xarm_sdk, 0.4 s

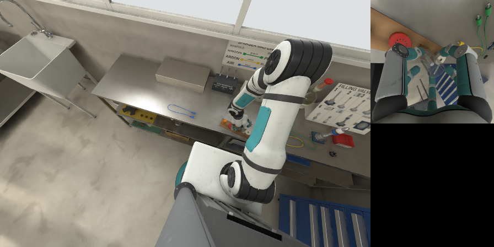R 457 -64 83, 6 -49 -87, -50 -77 40, 62, tips 0 -39 147, 37 -11 146, 23 32 147, -23 32 147, -37 -12 146. Base. Camera 0 207 908, 38 13 -92, 33 -94 0
arm.set_servo_cartesian([457.2, -64.2, 83.2, 155.1, -17.2, -25.1])
arm.set_gripper_position(333)
arm.move_thumb(0.0, -39.1, 146.5)
arm.move_index(36.8, -11.5, 146.3)
arm.move_middle(22.7, 31.6, 146.9)
arm.move_ring(-22.9, 31.6, 146.5)
arm.move_little(-36.9, -11.6, 146.4)
base.move(0.0, 0.0, 0.0)

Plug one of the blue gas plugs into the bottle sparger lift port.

arm.set_servo_cartesian([455.5, -40.7, 144.7, 156.4, -21.0, -32.6])
arm.set_gripper_position(335)
arm.move_thumb(0.0, -38.7, 146.3)
arm.move_index(36.1, -11.3, 146.4)
arm.move_middle(22.7, 31.2, 146.2)
arm.move_ring(-22.5, 31.1, 146.5)
arm.move_little(-36.8, -12.4, 146.4)
base.move(0.0, -0.1, 0.0)
